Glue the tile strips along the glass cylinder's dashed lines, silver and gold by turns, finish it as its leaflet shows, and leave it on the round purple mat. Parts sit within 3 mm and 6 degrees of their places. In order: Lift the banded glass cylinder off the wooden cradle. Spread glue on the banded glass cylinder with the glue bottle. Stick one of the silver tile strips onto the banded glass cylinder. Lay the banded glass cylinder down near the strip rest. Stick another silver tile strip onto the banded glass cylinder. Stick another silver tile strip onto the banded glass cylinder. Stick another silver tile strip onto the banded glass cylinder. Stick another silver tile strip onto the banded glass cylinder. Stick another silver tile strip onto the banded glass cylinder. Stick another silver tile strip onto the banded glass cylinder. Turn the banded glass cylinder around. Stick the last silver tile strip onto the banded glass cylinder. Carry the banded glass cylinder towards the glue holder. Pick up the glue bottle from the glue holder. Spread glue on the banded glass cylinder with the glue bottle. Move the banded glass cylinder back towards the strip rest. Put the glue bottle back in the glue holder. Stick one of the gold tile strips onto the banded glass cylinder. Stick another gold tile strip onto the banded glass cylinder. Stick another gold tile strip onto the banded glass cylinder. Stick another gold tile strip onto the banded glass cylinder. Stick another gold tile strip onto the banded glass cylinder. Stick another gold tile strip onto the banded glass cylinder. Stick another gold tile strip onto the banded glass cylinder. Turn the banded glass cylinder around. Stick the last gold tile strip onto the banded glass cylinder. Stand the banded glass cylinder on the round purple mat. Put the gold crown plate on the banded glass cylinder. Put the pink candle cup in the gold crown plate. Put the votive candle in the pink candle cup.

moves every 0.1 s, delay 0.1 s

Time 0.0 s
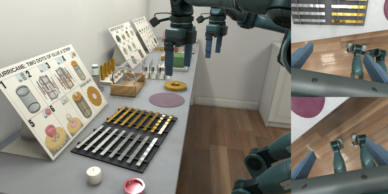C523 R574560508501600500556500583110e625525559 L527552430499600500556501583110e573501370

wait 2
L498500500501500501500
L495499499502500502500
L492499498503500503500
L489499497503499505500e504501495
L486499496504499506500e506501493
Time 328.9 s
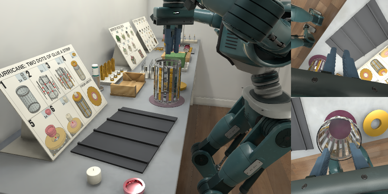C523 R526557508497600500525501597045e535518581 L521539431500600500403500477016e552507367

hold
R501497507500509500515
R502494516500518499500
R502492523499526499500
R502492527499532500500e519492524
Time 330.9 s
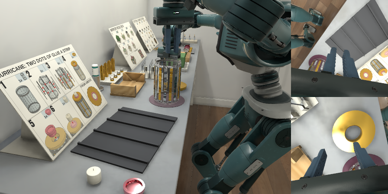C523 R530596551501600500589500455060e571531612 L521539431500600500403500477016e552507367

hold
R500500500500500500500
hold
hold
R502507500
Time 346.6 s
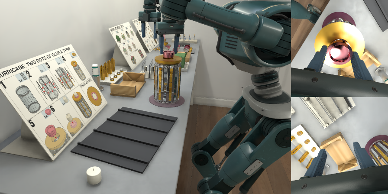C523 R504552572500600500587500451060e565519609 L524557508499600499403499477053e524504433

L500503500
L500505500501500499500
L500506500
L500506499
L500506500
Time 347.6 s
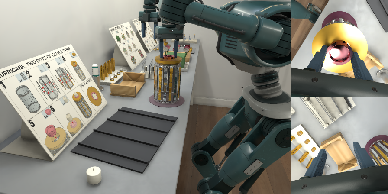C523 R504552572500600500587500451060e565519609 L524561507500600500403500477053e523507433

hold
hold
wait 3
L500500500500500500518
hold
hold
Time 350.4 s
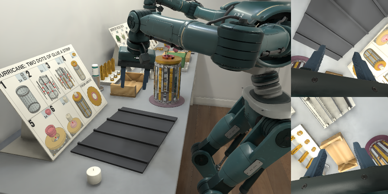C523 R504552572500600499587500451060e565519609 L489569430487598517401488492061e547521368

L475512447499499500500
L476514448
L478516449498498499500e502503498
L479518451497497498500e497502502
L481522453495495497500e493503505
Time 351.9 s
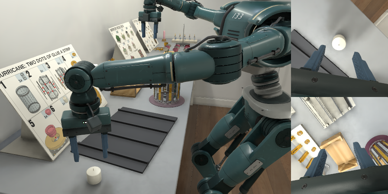C523 R504552572500600500587500451060e565519609 L467595373500600500403500476061e541530373

L502516499
L502524499
L501527500
L500525501
L500519500
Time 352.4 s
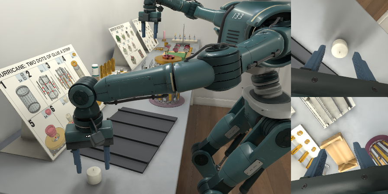C523 R504552572500600500587500451060e565519609 L468605372500600500403500476061e542534373

L500510500
hold
hold
L500500500500500500470
L500500500
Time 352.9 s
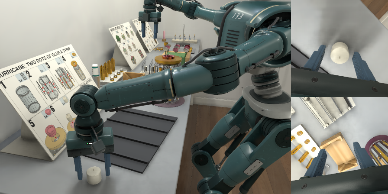C523 R504552572500600500587500451060e565519609 L468609372500600500403500476061e541537374

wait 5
L500500500500500500492
hold
hold
hold
hold
L500487501
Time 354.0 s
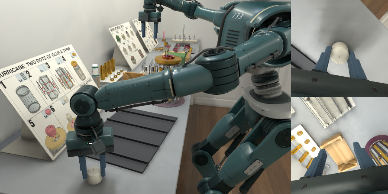C523 R504552572500600500587500451060e565519609 L468609372500600500403500476036e541537374

L501475504
L506469513
L512471524
L516476532
L518482536
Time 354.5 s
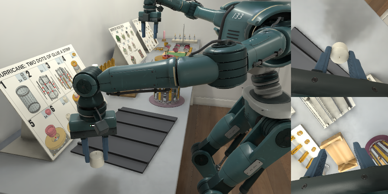C523 R504552572500600500587500451060e565519609 L470597378499600500403499477036e544531370

L518485538
Re500500500 L518484538e503490497
L518484538
L518484538
L518484539
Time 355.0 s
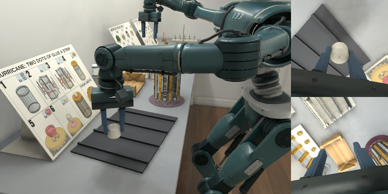C523 R504552572500600500587500451060e565519609 L480588398499600500403499476036e548526367

L518484539
L518485538
L518485538
L518484538
L518484538
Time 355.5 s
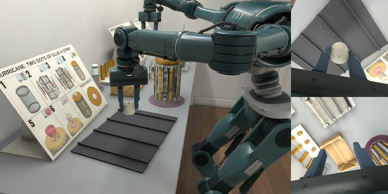C523 R504552572500600500587500451060e565519609 L489580419499600500403499476036e545524370

L518484538
L518484538e488489514
L518484538e486488518
L518484538e485489521
L518485538e485489523
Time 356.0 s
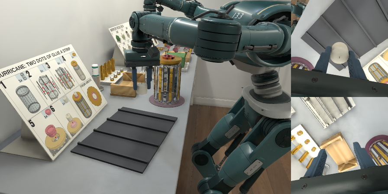C523 R504552572500600500587500451060e565519609 L498571440499600500403499476036e538519377

L518484537e486489523
L518484537
L518484538
L517485538
L517485538
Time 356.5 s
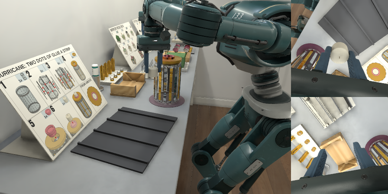C523 R504552572500600500587500451060e565519609 L508562461499600500403499476036e531513390

L517484538
L518484538
L518484538500500500500
L518484538
L518485538
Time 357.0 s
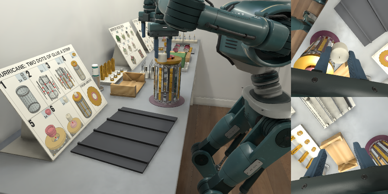C523 R504552572500600500587500451060e565519609 L517554482500600500403500477036e525507408

L517485537
L515487533
L512489526e503489526
L507494514e503492514
L502498504
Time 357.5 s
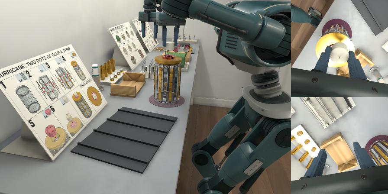C523 R504552572500600500587500451060e565519609 L525546500500600500403500477036e524501426

hold
hold
L498508508
L497515515
L496520516
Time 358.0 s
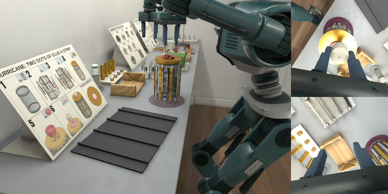C523 R504552572500600500587500451060e565519609 L525547502500600500403500477036e525501428

L497519512500500500500
L499512506
hold
hold
hold
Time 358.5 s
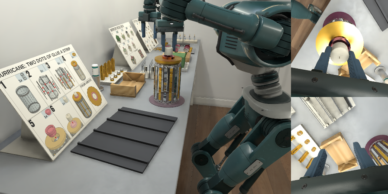C523 R504552572500600500587500451060e565519609 L524554508500600500403500477036e524504433

L499500500
L499502500
L499505500
L500506500
L500506500
L500506500
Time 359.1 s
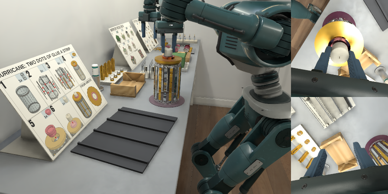C523 R504552572500600500587500451060e565519609 L524556508500600500403500477036e523505433

L500506500
L500505500
L500500500
hold
hold
hold
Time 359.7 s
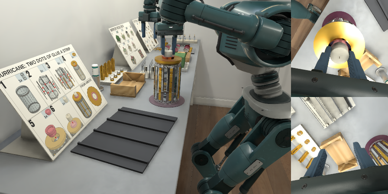C523 R504552572500600500587500451060e565519609 L524558508500600500403500477036e523506433

hold
hold
L500500500500500500524
hold
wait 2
L500499500
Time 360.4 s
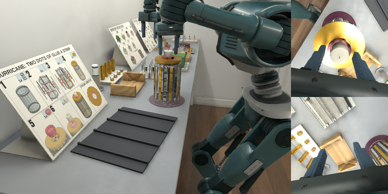C523 R504552572500600500587500451060e565519609 L524558508500600500403500477060e523506433

L500491500
L500479499
L500469494
L499465487
L498473473
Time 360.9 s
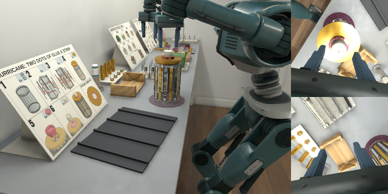C523 R504552572500600499587500451060e565519609 L524548506500600500403500476060e524502432

L497485458
L497493450
L497496448
L498497449
L498498449
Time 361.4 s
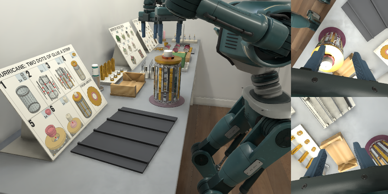C523 R504552572500600499587500451060e565519609 L523541482500600501403500477060e526500412

L497498449
L497497450
L498497458e520500462
L498499468e520493472
L499499482e513494484
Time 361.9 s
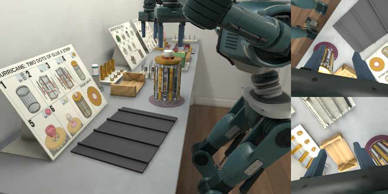C523 R504552572500600499587500451060e565519609 L522540457500600501403500477060e535503388

hold
L500500499
hold
hold
hold
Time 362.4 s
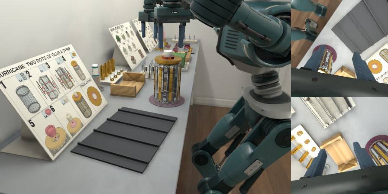C523 R504552572500600500587500451060e565519609 L522540454500600500403500477060e538502383

hold
hold
hold
hold
hold
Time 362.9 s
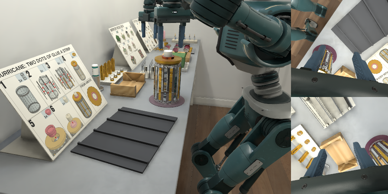C523 R504552572500600500587500451060e565519609 L522540454500600500403500477060e538502383

done
